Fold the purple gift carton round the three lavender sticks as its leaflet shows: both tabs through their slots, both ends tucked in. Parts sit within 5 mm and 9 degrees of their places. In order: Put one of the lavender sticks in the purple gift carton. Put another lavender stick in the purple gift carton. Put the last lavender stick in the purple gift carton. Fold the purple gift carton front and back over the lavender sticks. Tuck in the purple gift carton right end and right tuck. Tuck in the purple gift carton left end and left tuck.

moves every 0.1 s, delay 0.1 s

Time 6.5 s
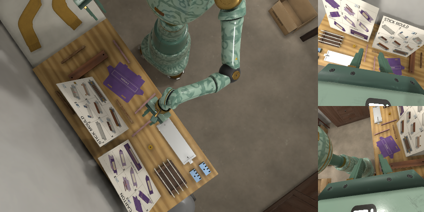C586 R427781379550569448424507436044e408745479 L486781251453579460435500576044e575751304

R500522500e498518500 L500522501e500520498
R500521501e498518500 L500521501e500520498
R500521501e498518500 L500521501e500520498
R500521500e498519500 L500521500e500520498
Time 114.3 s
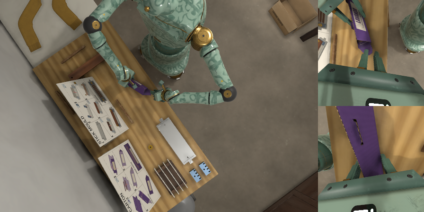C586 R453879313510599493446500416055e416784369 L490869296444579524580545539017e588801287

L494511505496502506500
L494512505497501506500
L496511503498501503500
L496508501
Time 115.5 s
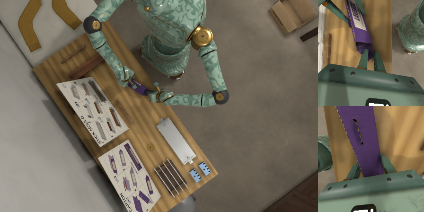C586 R452879313509599493444500417055e416783368 L484875295451582529584537539018e578803283

L498497500511499484500
L498498500511499484500
L498498499511499485500e469494495
L497497499511498485500
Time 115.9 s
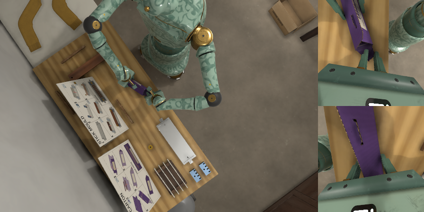C586 R452879313509599493444500417055e416784368 L484874295469585542589510544017e568801280

L497497498510498484500
L497497498510498485500
L496497498510498486500
L495498498509498486500
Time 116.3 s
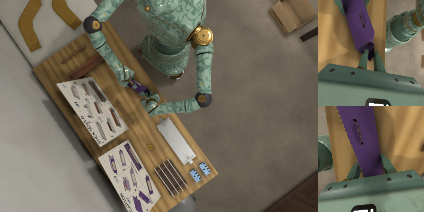C586 R452879313510599493445500417055e416784369 L483873295486582555587483546017e555800279

L495498498507498488500
L495498498504499491500
L496498499502499494500
hold
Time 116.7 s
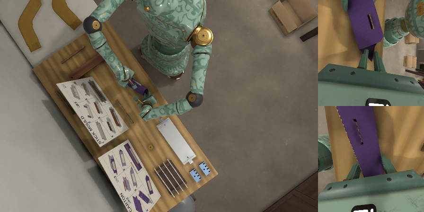C586 R452879313510599493445500417055e416784369 L481872294499577564582464545017e544801279

L499499500
hold
hold
hold
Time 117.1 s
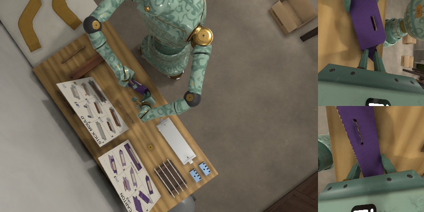C586 R453879313510599493446500416055e416784369 L480872293500576565580461545017e542801280

hold
hold
L501499501
L502499501
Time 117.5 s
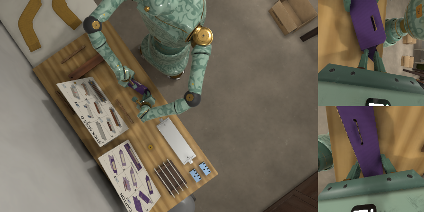C586 R453879313510599493446500416055e416784369 L480872293500576564580462545017e542801280

hold
hold
hold
L506497496
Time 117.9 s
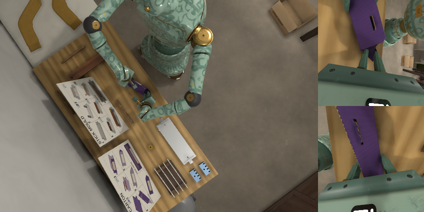C586 R453879313510599493445500416055e416784369 L480872293500576564580462545017e543800280

L513496491500498500500
L515497492501492498500
L514500496503487496500
L513502499504484494500
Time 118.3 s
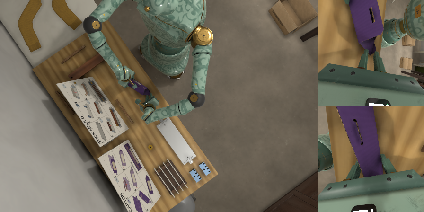C586 R453879313510599493446500416055e416784369 L485871291497576565576460551017e547800279

L512504500504483493500
L511504500504483493500
L511503500504483494500
L511503500503483494500
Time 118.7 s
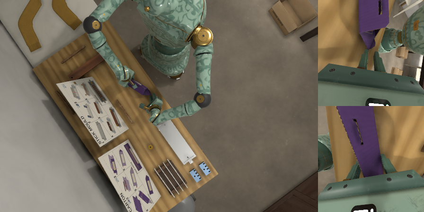C586 R453879313510599493445500416055e416784369 L490873290488573568558450564017e555802279

L510504501503483494500
L505506503503483495500
L499508505502483497500
L493507508500486499500e511502502
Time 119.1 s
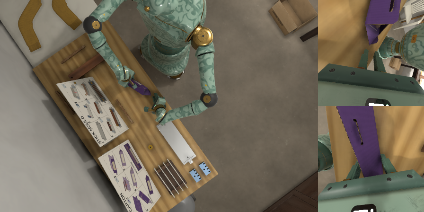C586 R453879313510599493445500416055e416784369 L493875291477571566536443574017e564803280

L490504509500490501500e506501501
R501501501501500502500 L492501507501495503500
R501503500503500504500 L497499503502498504500
R501504499503500505500 L500499500502500504500
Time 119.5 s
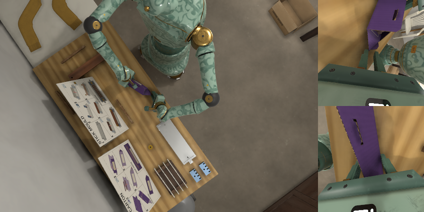C586 R453879313508600495445500416055e416784368 L489877294467570564527443577017e567805280

R500505500503500505500 L500499501503500504500
R500504501503500505500 L498499502503500504500
R500504501503500504500 L497499502503500504500
L495497501
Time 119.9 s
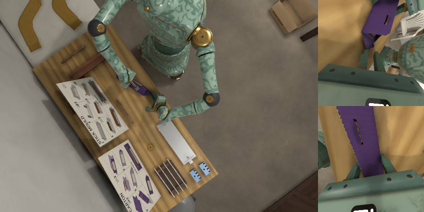C586 R453881313501600499445500416055e421784365 L489877294464565566531441575017e568806280

L494495502500500500500
R501501501500499501500 L493495502499501497500
L494497502498503494500
L496500502497504489500
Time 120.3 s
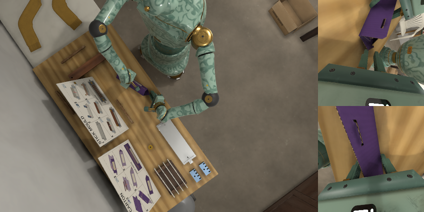C586 R453881313500600500445500417055e423785364 L487875294465566567531441574017e567806280

L497501502496505486500
L498501502496506486500
L499500501497506487500
L501500501498504491500
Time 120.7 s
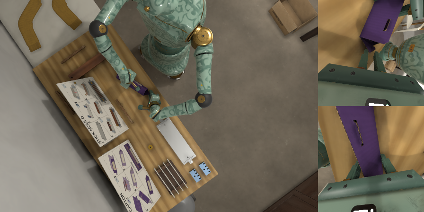C586 R453881313500600500445500416055e423785364 L486876295484574566525439575017e557803279

hold
L501500501500500499500
hold
L499500500
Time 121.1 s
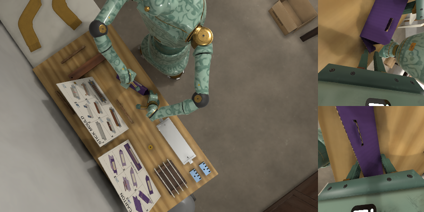C586 R453881313500600500446500416055e423785364 L486876295490575565523438575017e553801279

L496500500500497500500
L493501499500494500500
L493502499500490501500
L494502499500488501500
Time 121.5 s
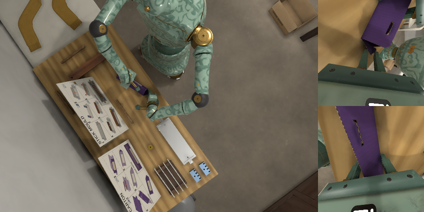C586 R453881313500600500445500416055e423785364 L484876295486575565519438576017e552802279

L496500500500490500500
L497498502500493500500
L498498502
L498498501
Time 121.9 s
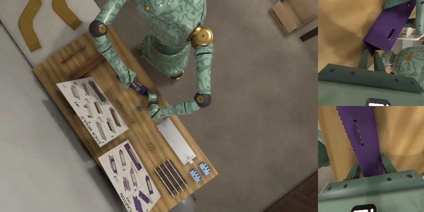C586 R453881313500600500445500416055e423785364 L482876295478575562509438578017e556803279

L498498502
L499498502
L501496505
L502494507
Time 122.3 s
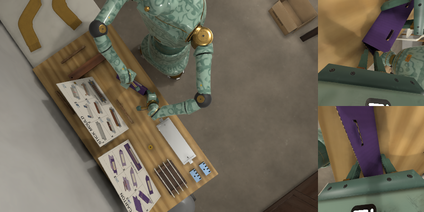C586 R453881313500600500445500416055e423785364 L482876296477575562509438578018e556802279

L501493507
L498494505
L496496504
L496498503
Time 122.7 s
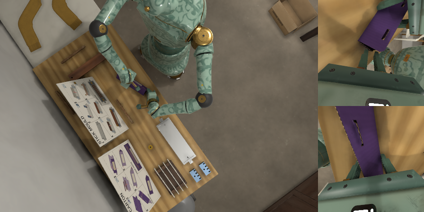C586 R453881313500600500446500416055e423784364 L481874298477575562509438578017e557801279

hold
hold
L502499499e501497500
L506499496e503496500
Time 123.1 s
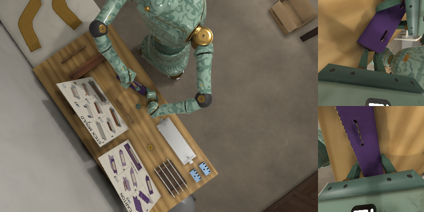C586 R453881313500600501445500416055e423784364 L481873298478575562509438578017e557801279

L508499494
L508499494
L505499496
hold
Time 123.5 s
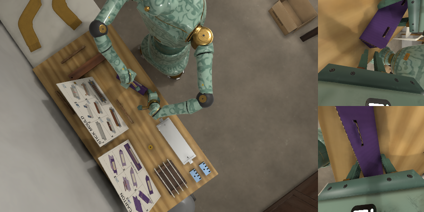C586 R453881313500600501446500416055e423785364 L484873296477575562509438578017e558800279

hold
hold
R500500500 L502499499496502505500
R500500500500500500510 L504498497493504509500
R500499500499500500503 L505497496491505512500
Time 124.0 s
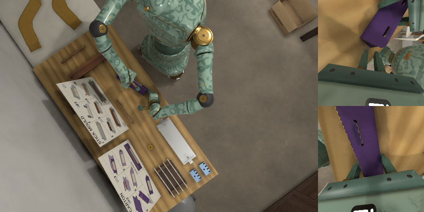C586 R453881313500600501446500416055e423784364 L484873296476576561511440579017e560800279

L505497495489506514500
L506496495489506515500
R500497501 L506496495489507515500
R496489504499500499500 L506497495489507514500
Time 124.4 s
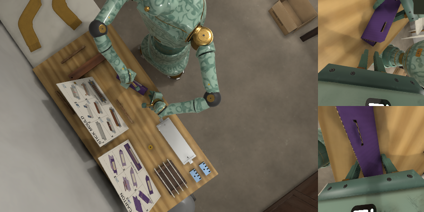C586 R453881313500600500446500416058e423784364 L486872293466579552528456585017e569799280

R490480508498500497512 L505496495489506514500
R484470512495500492500 L505495496489505514500
R480463516492501487500 L507493496489505515500
R478463519489504485500e453481550 L510489497489502515500
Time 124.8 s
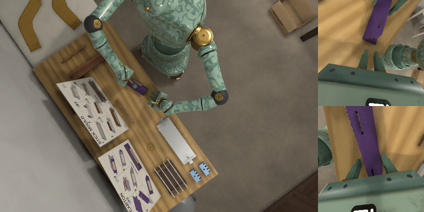C586 R449874316505600496446499416058e415779370 L489870291454578542543478588017e579800283

R479468521489506485500 L513485498491498514533
R480474523490508486500 L516480500494491512500
R480478524490509486500 L519475502498486510500
R480480524489510487500 L519472504501483508500
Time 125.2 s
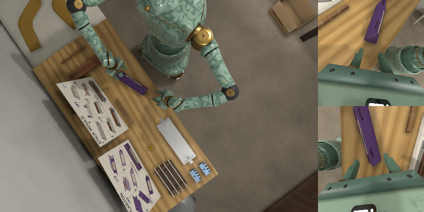C586 R440860324524595480439498421070e397773392 L494865290438573530542499591050e594801290

R480481524489510488500 L519473505502483506500
R483483521491509489500 L517477504502484505500
R486486516493507491500 L515481503502487504500
R492492509497504495500 L508489502501492503500
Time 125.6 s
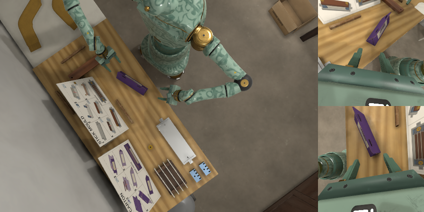C586 R431852333536585461428499431070e386777416 L502854292426566513519501598050e610800302

L503496501501497501500
hold
hold
hold
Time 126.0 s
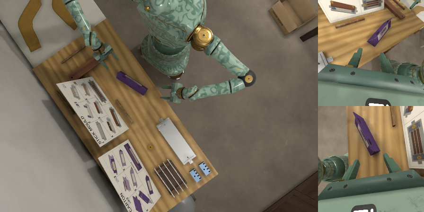C586 R429850335538582458425500433070e384778422 L504851292424564509511500599050e614800306

hold
hold
hold
hold
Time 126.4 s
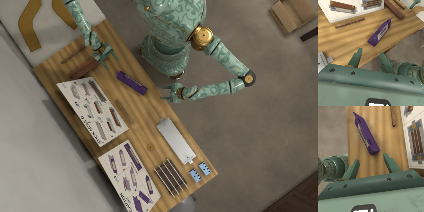C586 R429850336538582458425500433070e384778422 L504851292424564509512500599050e613800306

hold
hold
hold
hold
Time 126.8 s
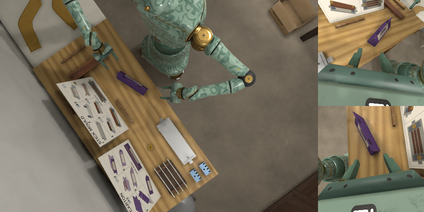C586 R429850336538582458425500433070e384778422 L504851292424564509512500599050e613800306

done
